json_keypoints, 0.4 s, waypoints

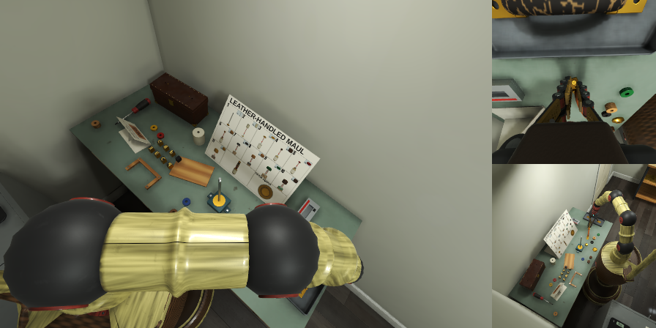R 229 -498 27, 20 36 -91, -87 49 0, 10. Base. Camera 54 -276 886, 50 0 -87, 20 -97 12
{"arm": {"points": [204.8, -541.6, 136.6, 241.8, -505.5, 27.2, 215.7, -491.0, 27.3]}, "base": [0.0, 0.0, 0.000]}

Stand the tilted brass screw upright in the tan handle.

{"arm": {"points": [210.3, -530.1, 141.3, 241.8, -503.3, 27.7, 217.3, -489.4, 27.7]}}
